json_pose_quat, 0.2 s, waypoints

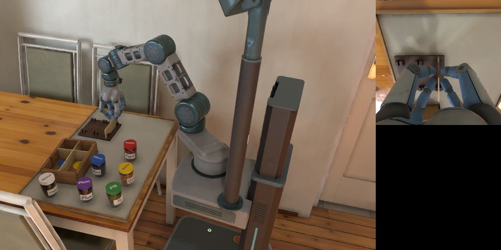R 599 -165 88, 0 0 -100, -79 61 0, 23, tips 0 -21 158, 21 0 157, 0 21 158, -21 0 158. Base. Camera -196 1016 951, 28 -79 -55, -93 -36 4
{"arm": {"position": [0.599, -0.165, 0.088], "rotation": [0.000, -0.442, 0.897, 0.001], "gripper": 0.023, "thumb": [0.000, -0.021, 0.158], "index": [0.021, 0.000, 0.157], "middle": [0.000, 0.021, 0.158], "ring": [-0.021, 0.000, 0.158]}, "base": [0.000, 0.000, 0.000]}

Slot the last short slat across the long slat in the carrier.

{"arm": {"position": [0.599, -0.164, 0.074], "gripper": 0.013, "thumb": [0.000, -0.015, 0.158], "index": [0.016, 0.000, 0.157], "middle": [0.000, 0.016, 0.158], "ring": [-0.015, 0.000, 0.158]}}
